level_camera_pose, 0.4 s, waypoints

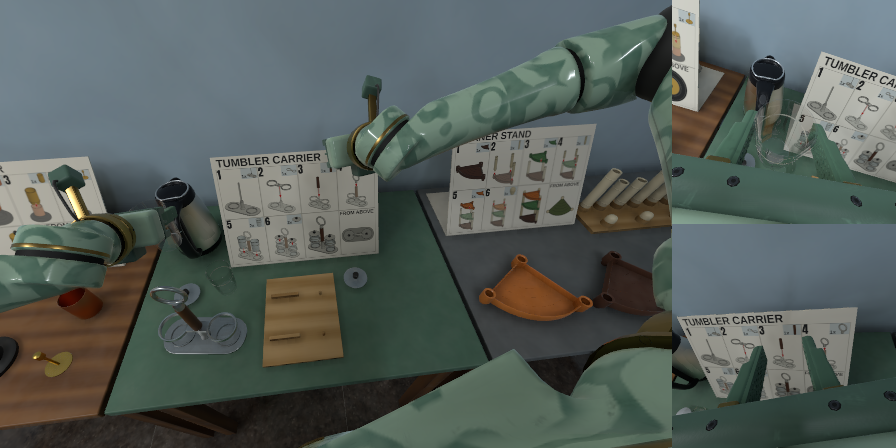R 13 322 479, -28 55 78, 94 0 34, 40. L -326 368 342, -17 55 82, 98 -1 21, 57. Base. Camera 1464, 0 75 66, 100 0 0
R503581370472555578594500534040 L418592336483555582598499521057 B500500500

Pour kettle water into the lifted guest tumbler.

R503580370 L411588336478556580596499527053
